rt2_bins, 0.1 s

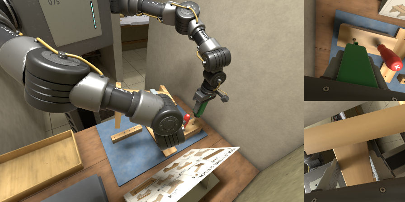R 491 23 347, -73 65 -23, 8 -26 -96, 55. L 650 255 212, 1 1 -100, -38 -92 -2, 42. Base. Camera 712 -336 723, -38 63 -68, 81 58 9

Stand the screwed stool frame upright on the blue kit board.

0 128 128 128 128 128 128 151 128 128 122 128 129 128 180 128 128 128
